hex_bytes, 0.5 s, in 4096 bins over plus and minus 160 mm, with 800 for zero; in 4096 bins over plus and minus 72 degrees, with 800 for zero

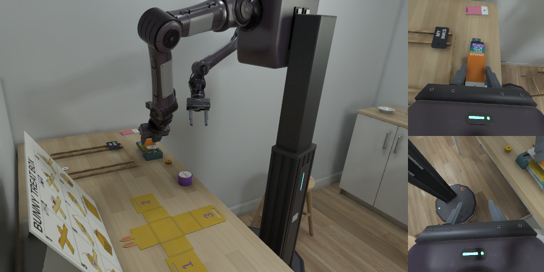R 1 474 1328, 8 75 -66, -99 -1 -13, 59. L -203 499 1148, -33 74 59, 88 0 48, 44. Base. Camera 1379, 2 38 93, 100 -5 0

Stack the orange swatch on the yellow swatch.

80080080080080080077277D80888A800800800B5B800800800
